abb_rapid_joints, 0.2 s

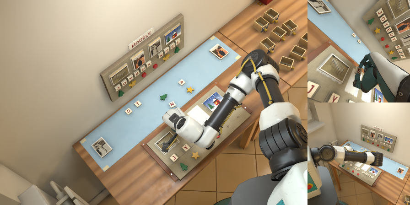R joints -41 66 129 10 -89 101, 249 -471 55, -18 -11 -98, 49 -87 1, 10, tips 17 29 107, 18 64 108, 6 45 62, -10 42 56, -22 42 51. Torso joints 369. Base. Camera 342 76 1298, -2 -48 -88, -98 20 -8
MoveAbsJ [-41.5,65.7,129.2,9.8,-88.8,101.1], vmax, fine, tool0;
g_MoveTo 10.4;
Set_thumb [17.5,29.0,106.7];
Set_index [17.6,63.5,108.3];
Set_middle [6.2,45.2,62.4];
Set_ring [-10.2,42.5,56.0];
Set_little [-21.6,41.6,51.3];
Set_torso [369.4];
Set_base [0.0,0.0,0.0];

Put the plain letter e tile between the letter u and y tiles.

MoveAbsJ [-38.3,50.3,132.3,-0.1,-94.5,89.3], vmax, fine, tool0;
g_MoveTo 0.0;
Set_thumb [17.2,34.7,103.8];
Set_index [18.8,56.5,105.3];
Set_middle [6.2,45.2,62.2];
Set_ring [-10.5,42.9,55.8];
Set_little [-21.2,41.6,51.3];
Set_torso [370.7];
Set_base [-0.2,-0.1,0.0];
